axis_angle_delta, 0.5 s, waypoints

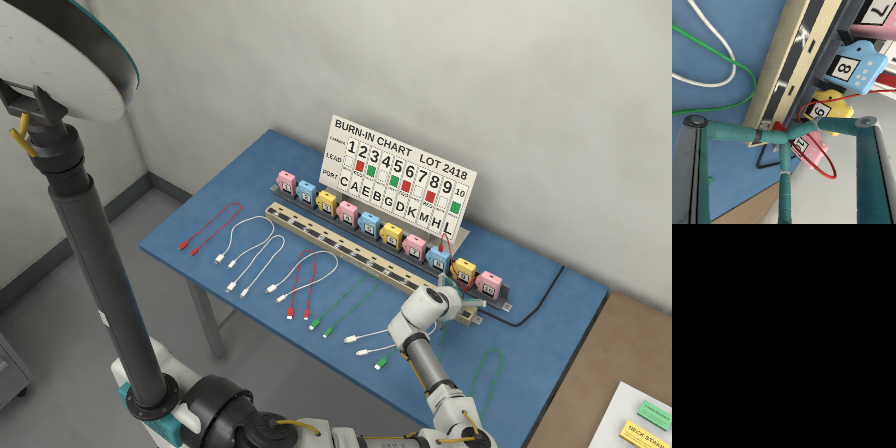R 754 -238 820, 70 -6 -71, 70 -11 70, 0, tips 0 -1 163, 7 5 167, -7 6 167. Base. Camera -230 -603 2300, 51 41 -75, 58 -81 -4

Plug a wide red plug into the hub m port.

position: 0.0 -0.1 0.1; rotation: -0.17 0.94 -0.28 0.3; gripper: 0.4; thumb: 0.0 -1.0 0.4; index: 0.2 0.1 0.0; middle: -0.3 0.0 0.0
base: 0.0 0.0 0.0
